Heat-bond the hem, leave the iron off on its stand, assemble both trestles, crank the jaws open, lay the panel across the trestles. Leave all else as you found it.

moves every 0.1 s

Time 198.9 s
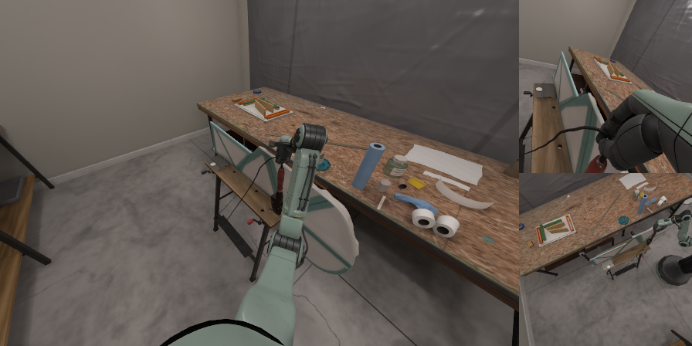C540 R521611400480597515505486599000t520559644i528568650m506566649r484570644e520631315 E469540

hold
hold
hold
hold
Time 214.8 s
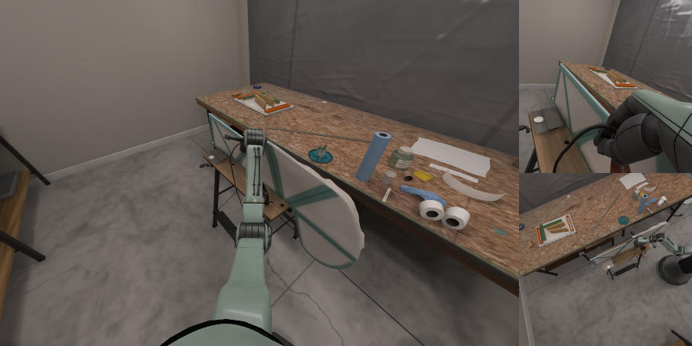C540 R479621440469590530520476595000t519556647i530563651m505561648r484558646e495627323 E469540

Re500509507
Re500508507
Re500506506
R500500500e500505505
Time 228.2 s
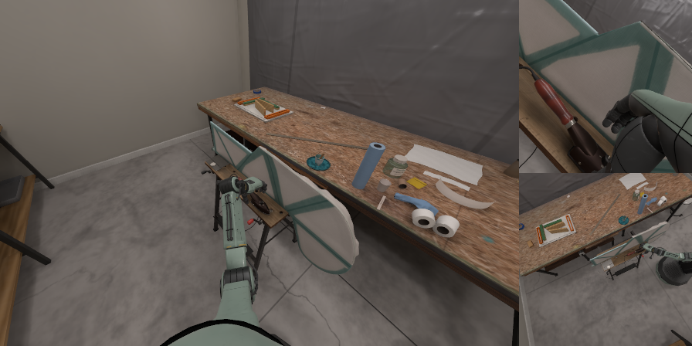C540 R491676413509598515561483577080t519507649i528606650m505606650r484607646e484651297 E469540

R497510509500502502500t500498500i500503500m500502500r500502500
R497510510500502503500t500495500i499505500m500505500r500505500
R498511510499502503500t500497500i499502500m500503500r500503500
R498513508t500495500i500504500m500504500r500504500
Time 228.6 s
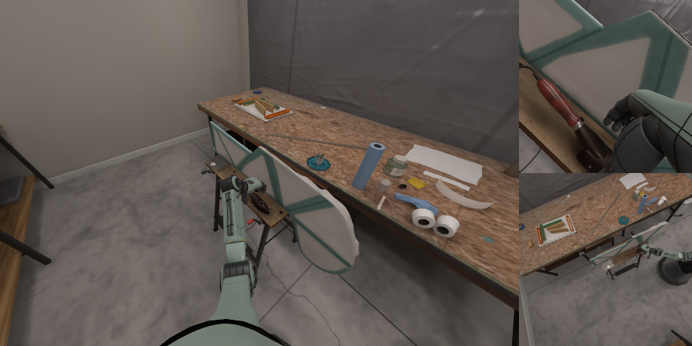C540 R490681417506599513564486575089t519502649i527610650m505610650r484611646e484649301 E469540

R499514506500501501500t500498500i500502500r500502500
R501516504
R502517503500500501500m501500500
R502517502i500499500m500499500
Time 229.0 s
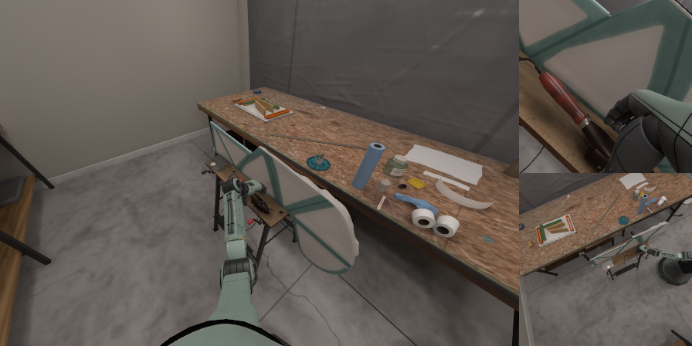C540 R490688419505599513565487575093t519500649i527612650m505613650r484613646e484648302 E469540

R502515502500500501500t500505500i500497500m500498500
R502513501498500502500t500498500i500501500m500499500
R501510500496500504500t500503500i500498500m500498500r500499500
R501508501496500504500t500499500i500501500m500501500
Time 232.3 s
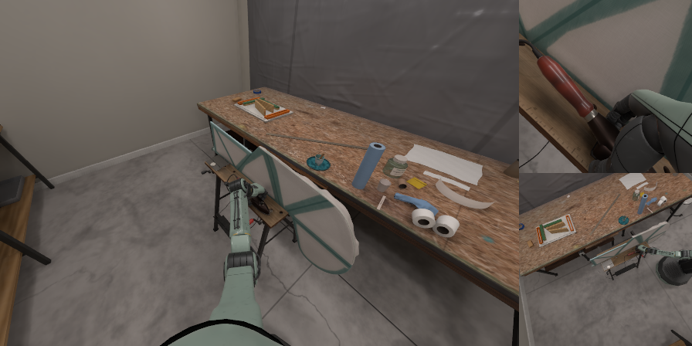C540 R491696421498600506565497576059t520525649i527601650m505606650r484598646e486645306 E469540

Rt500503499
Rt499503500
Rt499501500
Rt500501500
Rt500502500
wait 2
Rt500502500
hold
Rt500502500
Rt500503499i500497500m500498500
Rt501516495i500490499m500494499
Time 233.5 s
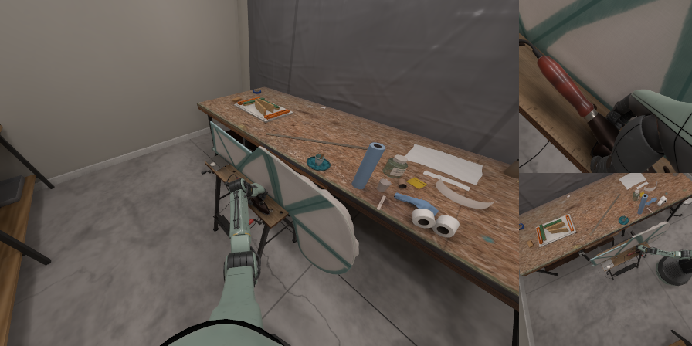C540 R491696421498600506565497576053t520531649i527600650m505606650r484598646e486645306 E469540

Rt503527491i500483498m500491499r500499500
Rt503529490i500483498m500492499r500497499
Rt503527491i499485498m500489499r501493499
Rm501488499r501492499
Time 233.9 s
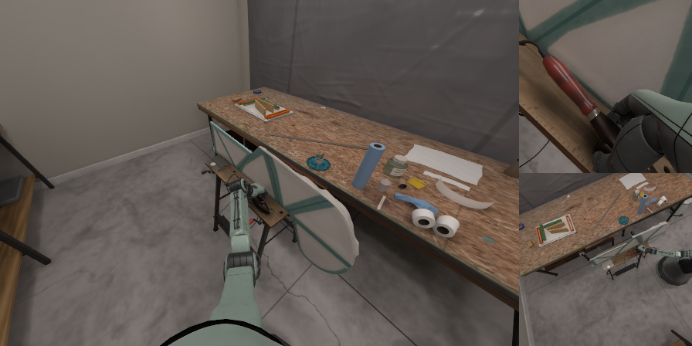C540 R491696421498600506565497576041t520537647i528592649m505603649r483599645e486645306 E469540

Rt502527491m501488499
hold
Rt502528490
hold
R500499500
R500494499
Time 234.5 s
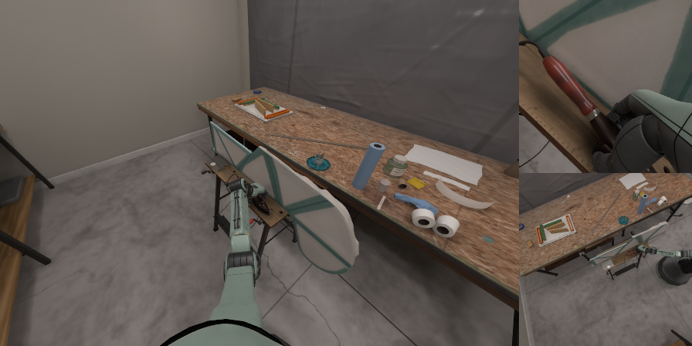C540 R491696421498600505565497576041t521537648i528591649m505602649r483598645e486645306 E469540

R499489499
R498484499
R498483499
R499485499
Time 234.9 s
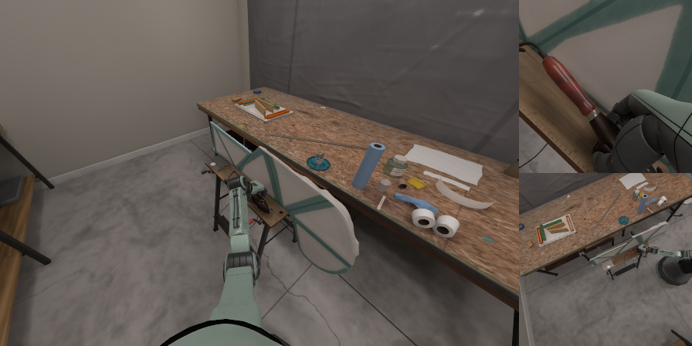C540 R491690420498600506565497576041t521536648i528591649m505602649r484598645e486645306 E469540

R500489500
R500494500
hold
hold
hold
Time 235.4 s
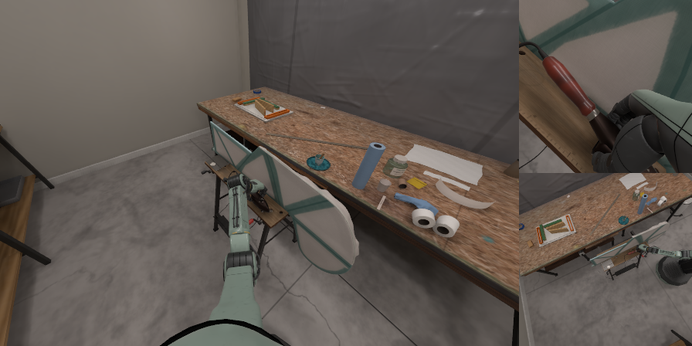C540 R491689420498600505565497576041t521536648i528591649m505602649r484598645e486645306 E469540

R497488502
R494477505
R492469508
R491466509
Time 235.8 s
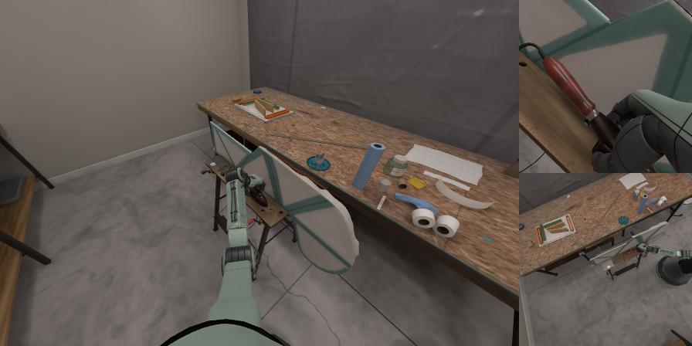C540 R488679423498600506565497576041t521536648i528591649m505602649r484597645e485642309 E469540

R491464509t500528489r501493499
R491464509
R491464509
R491464509
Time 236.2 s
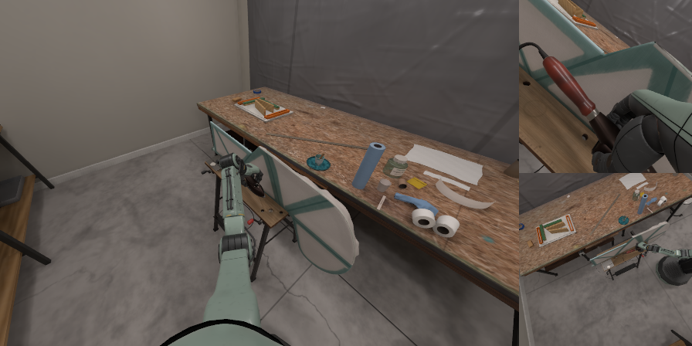C540 R484664427498600506565497576041t521536648i528591649m505602649r484597645e482635316 E469540

R491465509
R491465509
R492464509500499500500
R493464509501498501500
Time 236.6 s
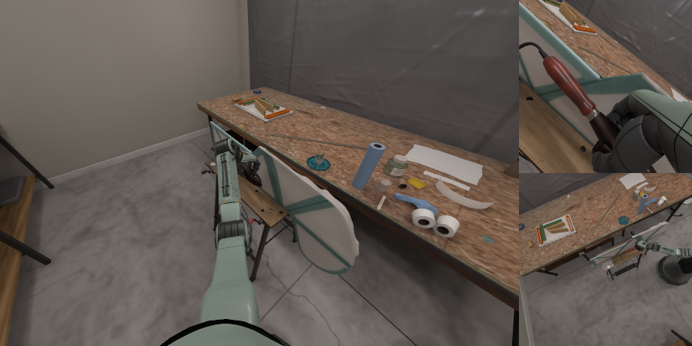C540 R480649431498600505564497577041t521536648i528591649m505602649r484597645e479626322 E469540

R494464509501497501500
R496464508501495501500
R498463509502494501500
R500463509502493502500
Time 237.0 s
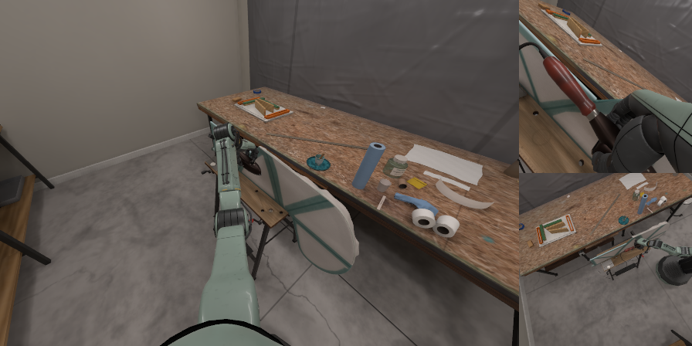C540 R479634435496600507558497581041t521536648i528591649m505602649r484597645e479618327 E469540

R501463508502492502500
R501464508502491502500t499528490m502489498
R502464509502491502500
R504465510502492503500
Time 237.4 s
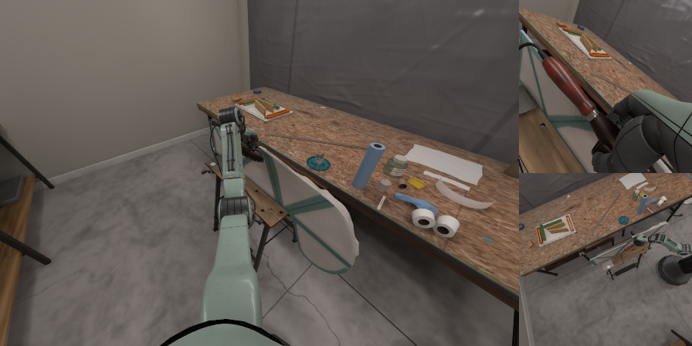C540 R479619439491599508547497588041t520536648i528590649m505602649r484597645e482609332 E469540

R510472514501493502500
R517482518501494501500
R520493519
R522500519501499501500
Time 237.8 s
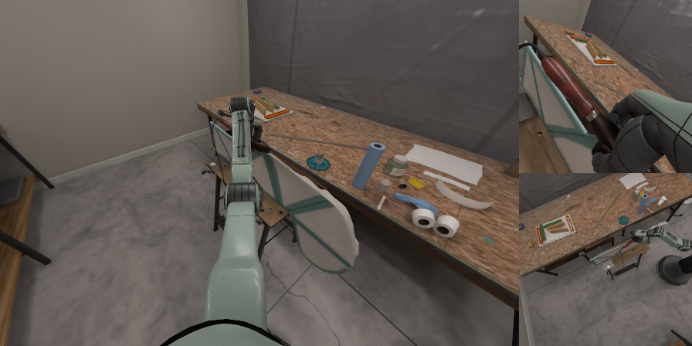C540 R486613447489599508540497591041t520536648i528590649m505601649r484597645e488599337 E469540

R521504518
R521505517
R517504513
R512502508
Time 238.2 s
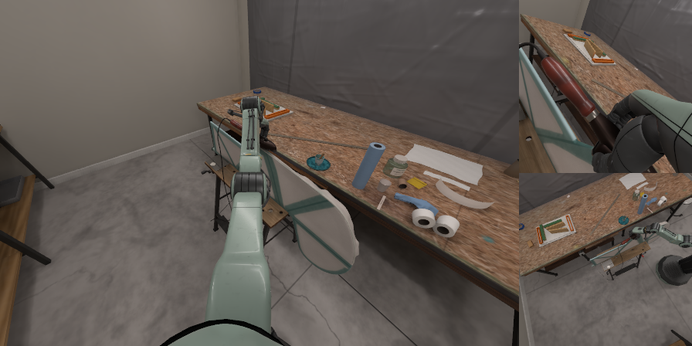C540 R494616454489599508540498592041t520536648i528590649m505601649r484597645e493590339 E469540

R505500504
hold
hold
hold
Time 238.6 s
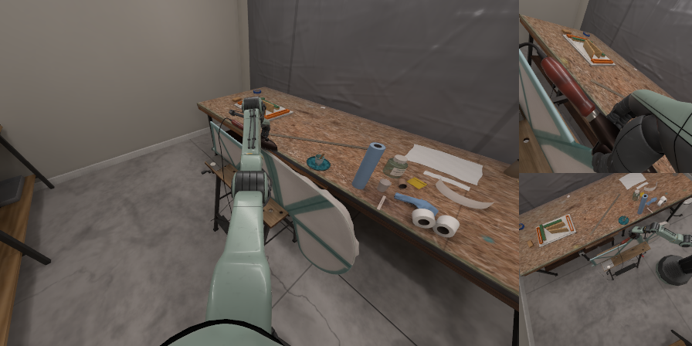C540 R495616455489599508540497591041t520536648i528590649m505601649r484597645e494589339 E469540

hold
hold
hold
hold
hold
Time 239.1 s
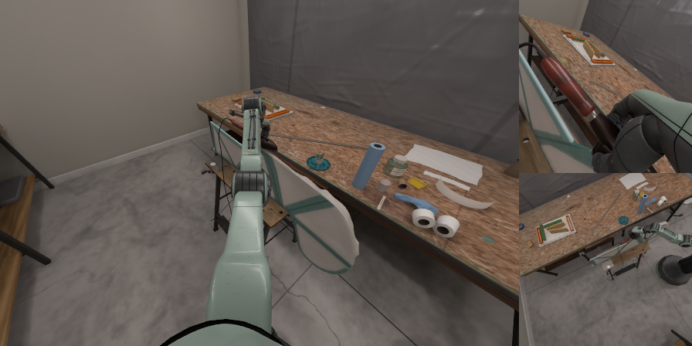C540 R495616455489599508540497591041t520536648i528590649m505601649r484597645e494590339 E469540

R500501500
R500504500
R500506500
R500505500500500499500
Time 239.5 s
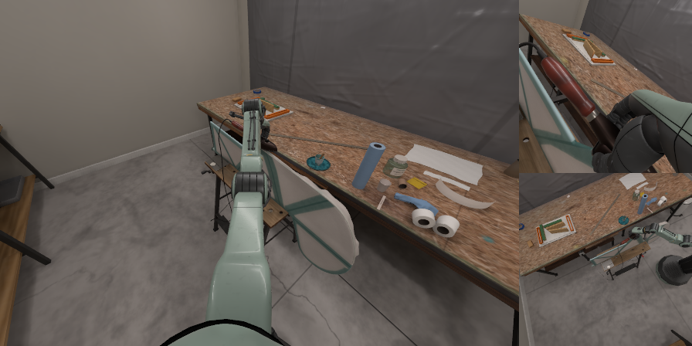C540 R495618455489599508540497591041t520536648i528590649m505601649r484597645e493590339 E469540

R499504500
R499503500
hold
hold
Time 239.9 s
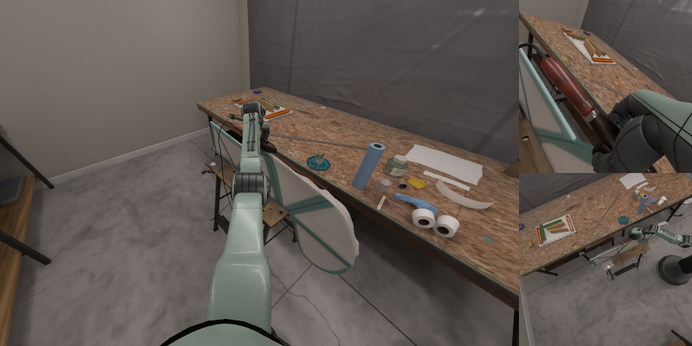C540 R495620455490599508540497591041t520536648i528590649m505601649r484597645e493591339 E469540

hold
hold
hold
hold
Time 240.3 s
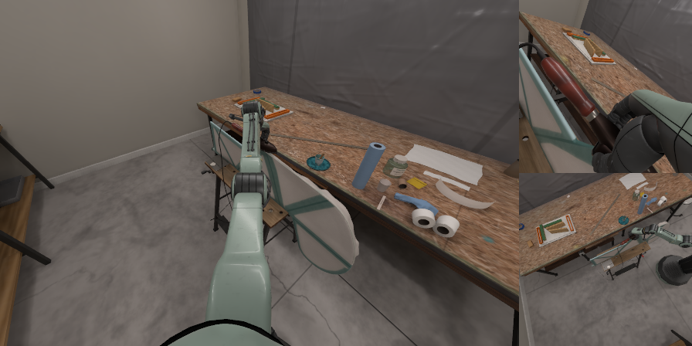C540 R495620455490599508540497591041t520536648i528590649m505601649r484597645e493591339 E469540

hold
hold
hold
hold
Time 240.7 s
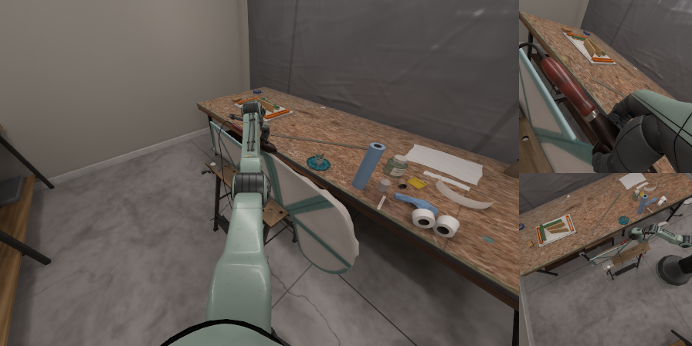C540 R495620455490599508540497591041t520536648i528590649m505601649r484597645e493591339 E469540

hold
hold
hold
hold
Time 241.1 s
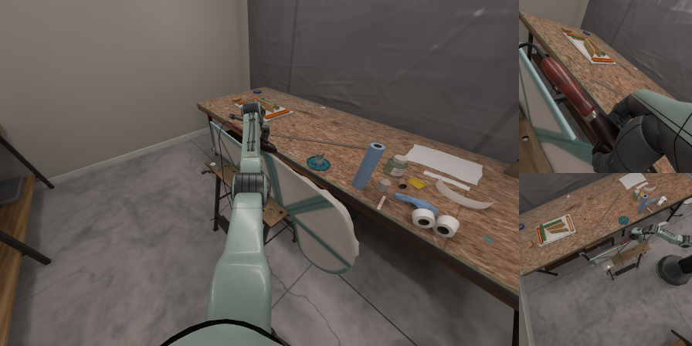C540 R495620455490599508540497591041t520536648i528590649m505601649r484597645e493591339 E469540

hold
R500499499
R502499497t501529489i498490498
R504500495
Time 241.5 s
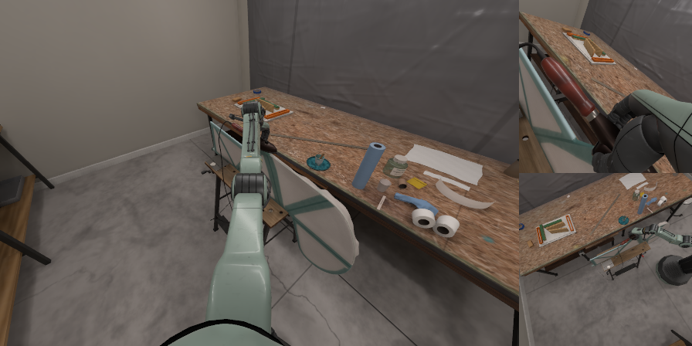C540 R495620455490599508540497591041t520536648i528590649m505601649r484597645e493592339 E469540

R505500494
R505500493
R506500493
R506500493
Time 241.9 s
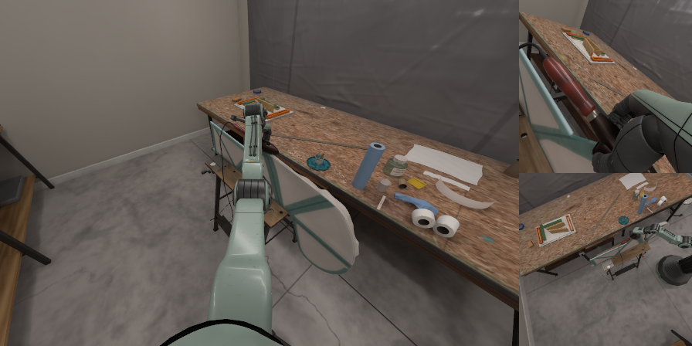C540 R497621452490599508540496591041t520536648i527590649m505602649r484597645e494596338 E469540

R506500493
R506500493500501500500
R507501492
R507501491
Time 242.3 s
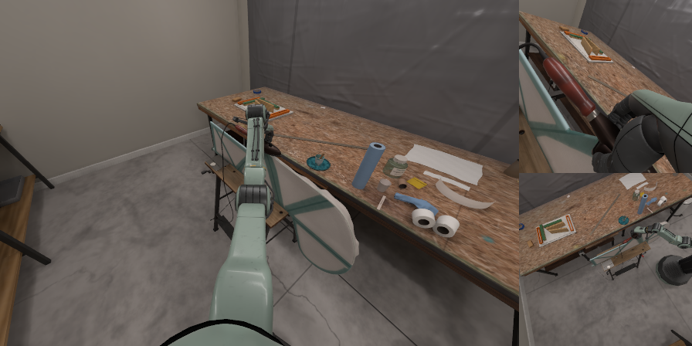C540 R500621449490599509541496591041t520536648i527590649m505602649r484597645e496601336 E469540

R507501491
R507501491500500501500
R507501491
R508501491
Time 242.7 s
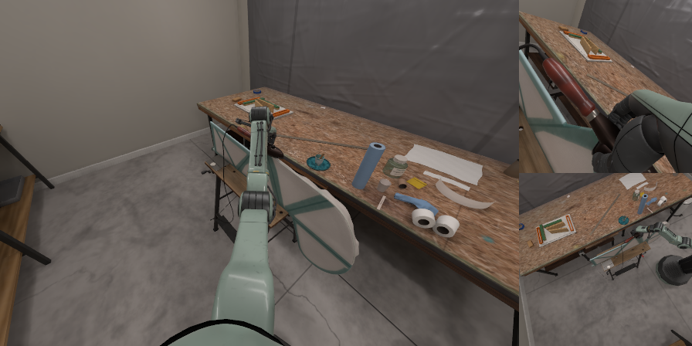C540 R503621445489599509541496591041t520536648i527590649m505602649r484597645e498606334 E469540

R508502492499501500500
R507502492
R507502491
R507503491500500501500
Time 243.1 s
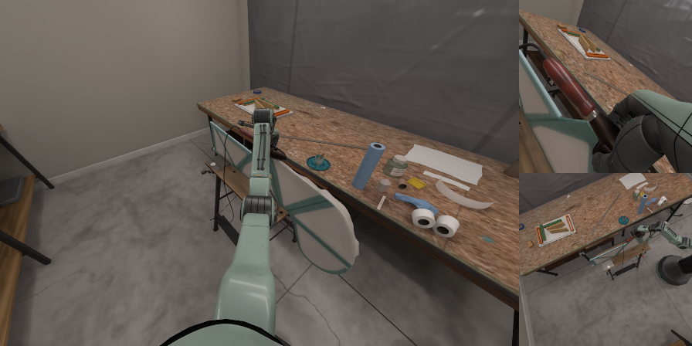C540 R506622442490599509542496591041t520536648i527590649m505602649r484597645e499609333 E469540

R507503492
R507502492
R507502492500501501500
R508503491
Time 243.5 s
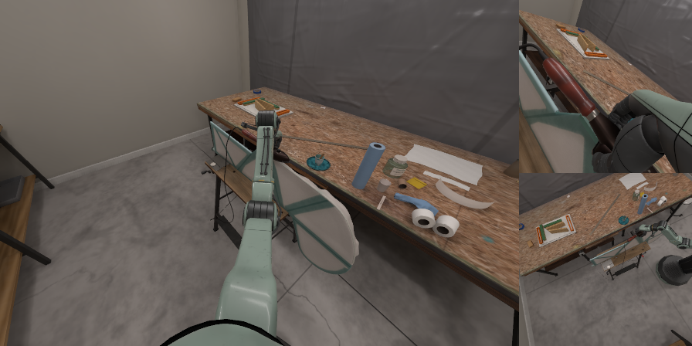C540 R509622438489599509543496590041t520536648i527590649m505602649r484597645e501613331 E469540

R508502491
R507502492
R507502492
R507502492499501500500
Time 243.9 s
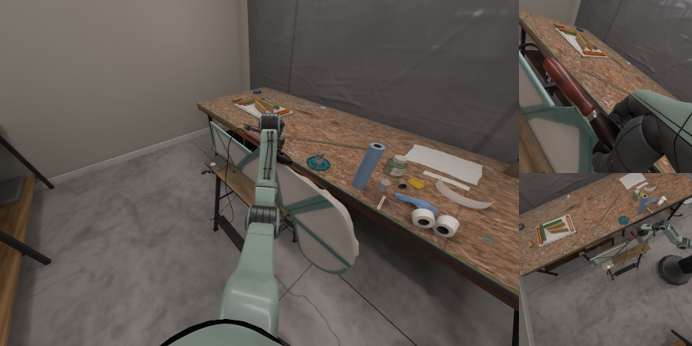C540 R513623434489599510543496590041t520536648i527590649m505602649r484597645e503616329 E469540

R507502492
R507502492
R508502491
R507502491
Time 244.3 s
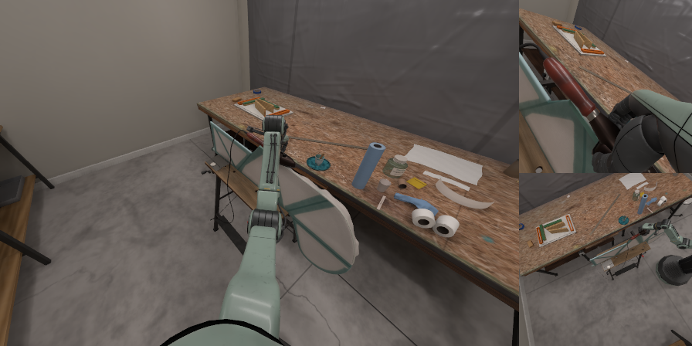C540 R516623431489599509544496590041t520536648i527590649m505602649r484597645e505619327 E469540

R507502492
R507502492
R506502493500501501500
R505502494
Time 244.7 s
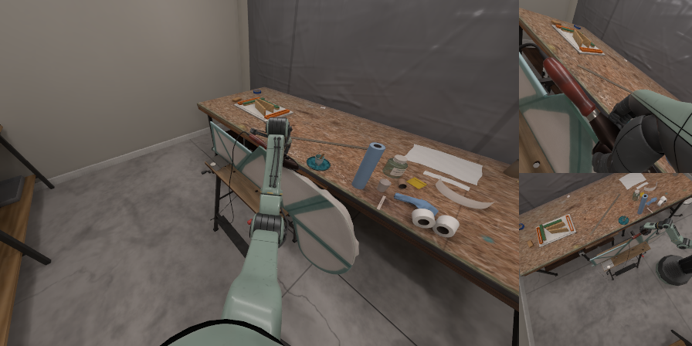C540 R519624427489599509544496590041t520536648i527590649m505602649r484597645e506622326 E469540

R503502496
hold
R500501500
hold
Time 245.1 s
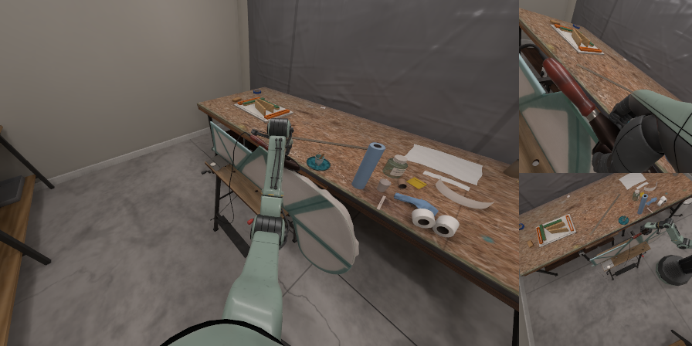C540 R520624426489599509544497590041t520536648i527590649m505602649r484597645e507622325 E469540

hold
R503502497
R506502493501500501500
R507503492
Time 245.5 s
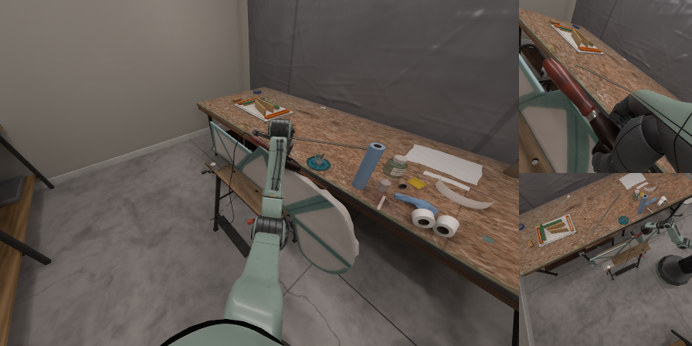C540 R521624425489599510544496590041t520536648i527590649m505602649r484597645e508624324 E469540

R508503492501501502500t500529489i499490499m502489498
R507503492
R507503492
R507503492
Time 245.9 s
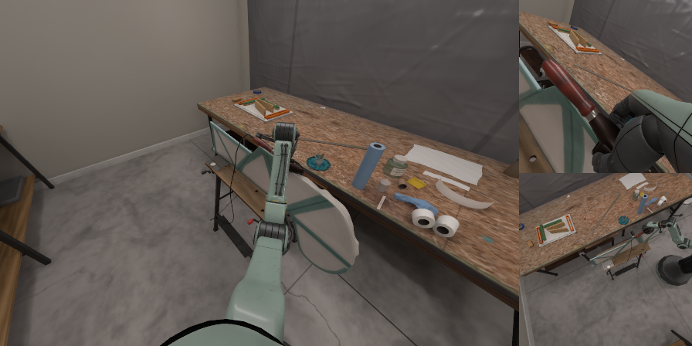C540 R524625421488599511545496589041t520536648i527590649m506602649r484597645e510626322 E469540

R507503492
R508503491
R508503491
R507504492499501500500
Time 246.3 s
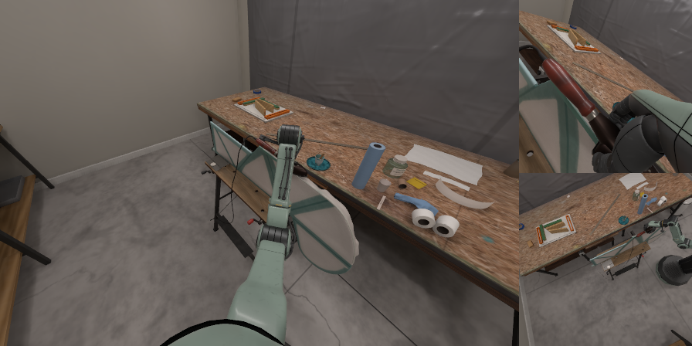C540 R528625417488599511545495589041t520536648i527590649m506602649r484597645e511629320 E469540

R507504492
R507502492
R507502492
R507502492
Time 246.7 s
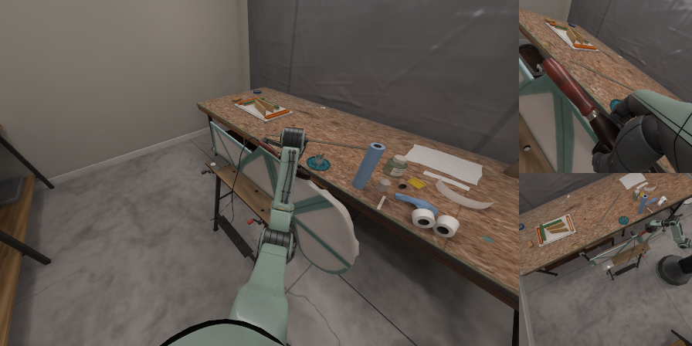C540 R531626413488599511546496589041t520536648i527590649m506602649r484597645e513631318 E469540

R507502492
R507502492
R508502492499501501500
R508502492
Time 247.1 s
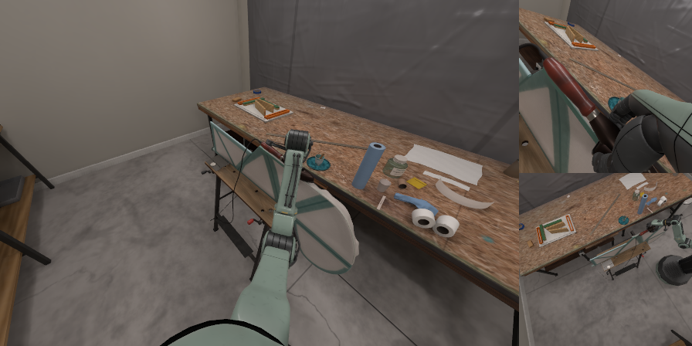C540 R534626410487599511546496588041t520536648i527590649m506602649r484597645e515632316 E469540

R507502492
R507502492
R507502491
R507502491500501500500
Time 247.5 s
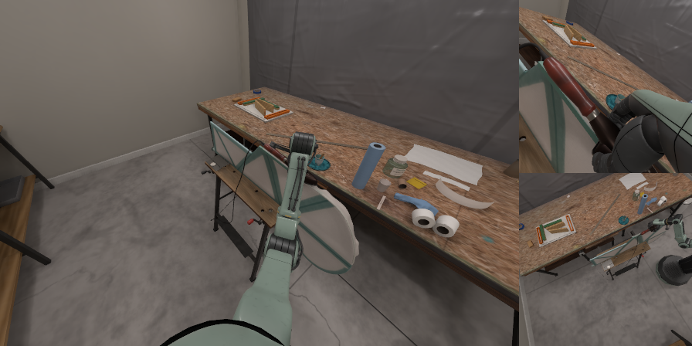C540 R537627406487599510547497588041t520536648i527590649m506602649r484597645e517634314 E469540

R507502492
R507502492
R507502492
R508502492
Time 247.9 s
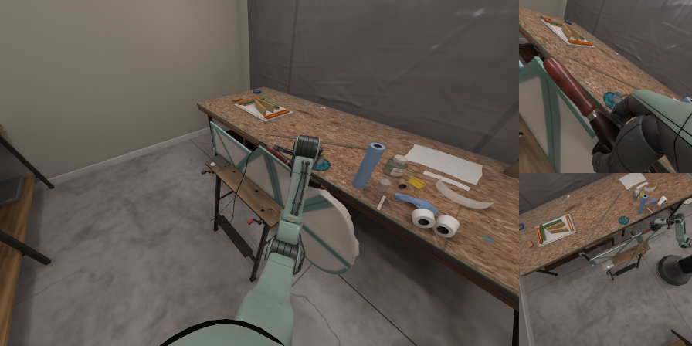C540 R540627402487599511547496588041t520536648i527590649m506602649r484597645e518636312 E469540

R508502492499501500500
R507502492
R507502492
R507502492
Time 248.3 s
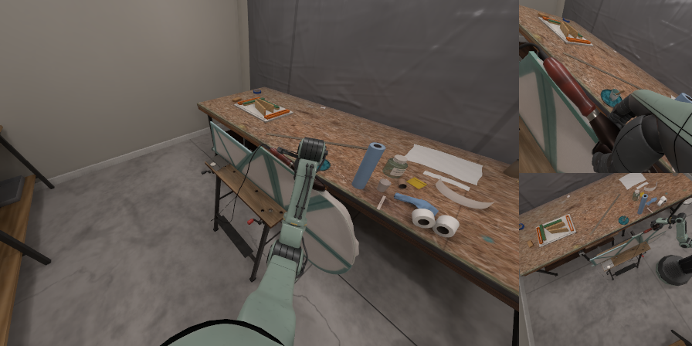C540 R543628399488599510548497588041t520536648i527590649m506602649r484597645e520637310 E469540

R507502492
R508502492
R508502491499501500500
R507502491
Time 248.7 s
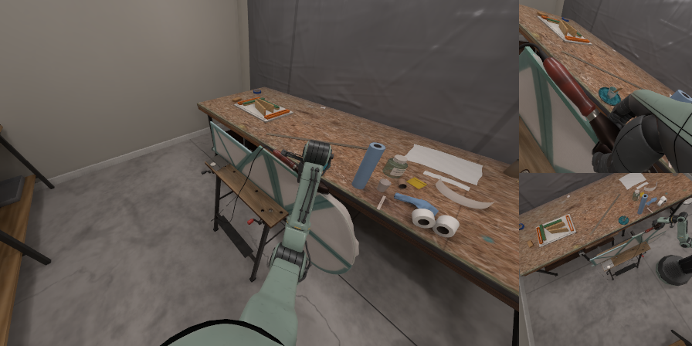C540 R546628395488599510549497587041t520536648i527590650m506602649r484597645e522638308 E469540

R507502492
R508502492
R508502492
R507502492
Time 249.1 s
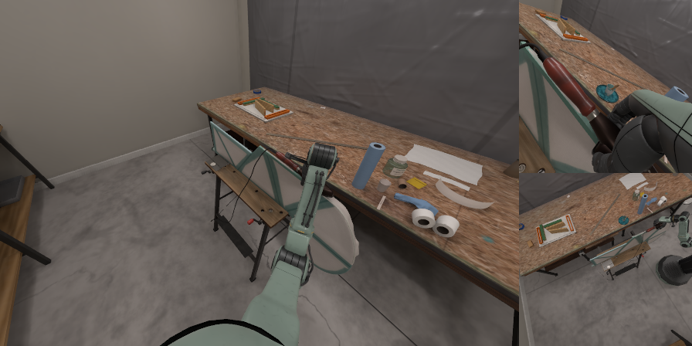C540 R550629391488599510549497587041t520536648i527590650m506602649r484597645e523639306 E469540

R507502492
R507502493499501500500
R506502493
R506502493
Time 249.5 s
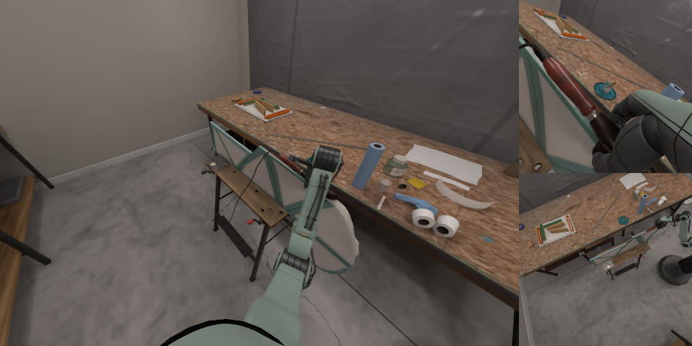C540 R552629388488599510549498587041t520536648i527590650m506602649r484597645e525640305 E469540

R506501493
R506501494
R505501495
R505501495
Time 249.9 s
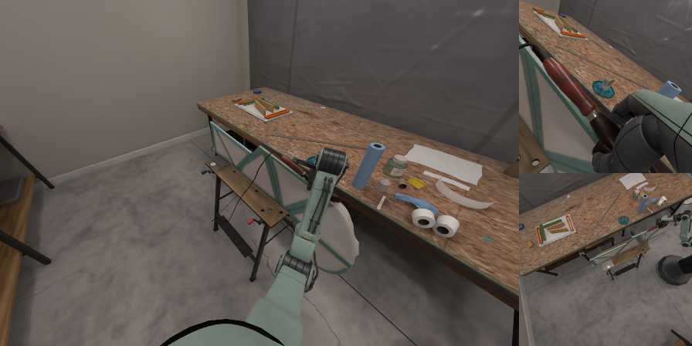C540 R555630385488599509549498587041t520536648i527590650m506602649r484597645e526641303 E469540

R505501494500501500500
R505501495
R505501495
R504501495
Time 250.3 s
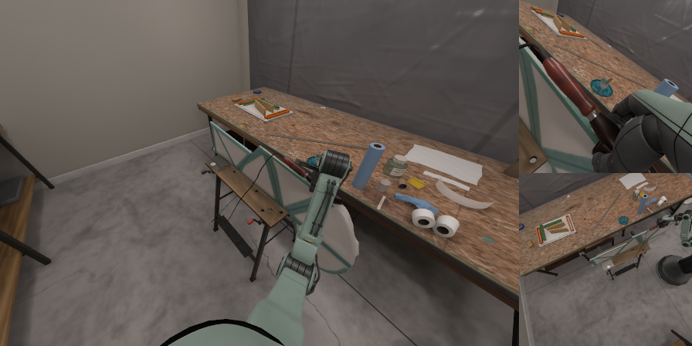C540 R557630383488599510550497586041t520536648i527590650m506602649r484597645e527642302 E469540

R504501495
R504501496
R503501496
R502501497
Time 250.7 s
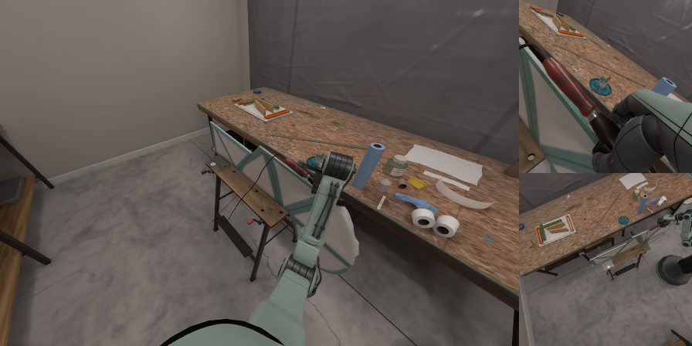C540 R559630381488599510550497586041t520536648i527590650m506602649r484597645e528642300 E469540

R501500499
hold
hold
R502501498501500500500
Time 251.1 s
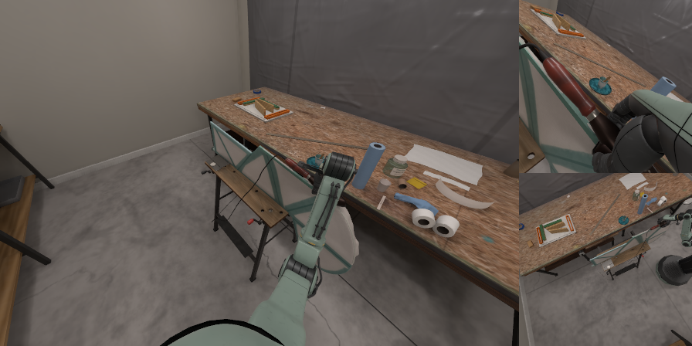C540 R559630381488599510550498586041t520536648i527590650m506602649r484597645e528642300 E469540

R503501496
R504501495501501501500
R504501496
R504501496
